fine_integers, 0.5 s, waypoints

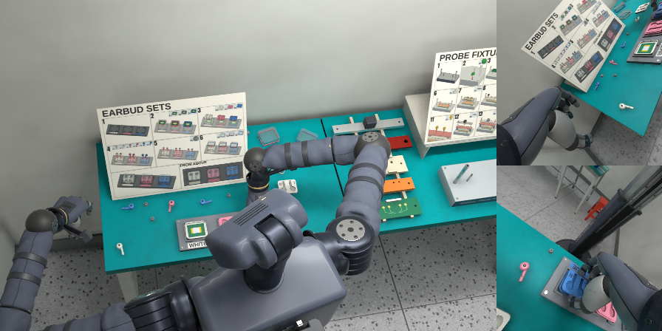R 357 -185 39, 10 -6 -99, -97 21 -11, 27, tips 15 18 124, 15 76 125, 6 44 67, -10 41 59, -22 40 54. L 482 310 128, 0 -1 -100, -74 67 -1, 40, tips 15 -9 124, 15 -85 125, 6 -43 74, -10 -40 66, -21 -39 60. Base. Camera -299 273 1659, 44 -26 -86, -39 -92 7
35699,-18523,3860,-19424,24101,-1781,2678,1467,1787,12396,1477,7573,12505,621,4357,6656,-966,4087,5944,-2158,4025,5427,48227,30995,12774,-12685,28740,-114,4030,1509,-862,12413,1459,-8479,12523,613,-4306,7367,-969,-4028,6591,-2103,-3877,5982,0,0,0

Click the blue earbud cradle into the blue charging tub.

35428,-18460,3845,-19206,23891,-1288,1201,1481,2330,12329,1514,7074,12457,619,4358,6647,-973,4101,5916,-2040,4026,5477,48229,30981,12773,-12684,28741,-113,4048,1506,-905,12416,1458,-8409,12526,615,-4337,7345,-973,-4036,6567,-2124,-3920,5944,0,0,1
